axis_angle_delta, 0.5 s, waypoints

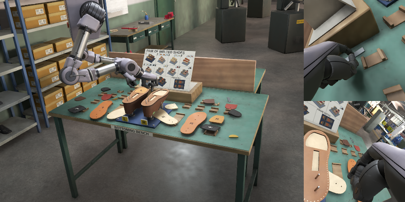R 307 -290 221, 16 0 -99, 97 19 16, 0, tips 21 45 81, 20 47 125, 5 43 75, -11 40 66, -27 37 60. L 318 349 5, -6 5 -100, -82 57 8, 0, tips 32 -79 95, 27 -112 120, 5 -41 64, -11 -37 59, -27 -36 55. Base. Camera -140 -1801 837, 26 88 -40, 95 -31 -7

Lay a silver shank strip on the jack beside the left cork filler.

right position: 0.0 0.0 0.0; thumb: 0.0 0.0 0.1; index: 0.0 0.0 0.0; middle: 0.0 0.0 0.0; ring: 0.0 0.0 0.0; little: 0.0 0.0 0.0
left position: 0.7 3.5 -0.2; rotation: 0.68 0.74 0.06 0.7; thumb: 0.1 0.0 0.1; index: -0.1 0.6 0.2; middle: 0.0 0.1 0.0; ring: 0.0 0.0 0.1; little: 0.0 0.0 0.0
base: 0.0 0.0 0.0
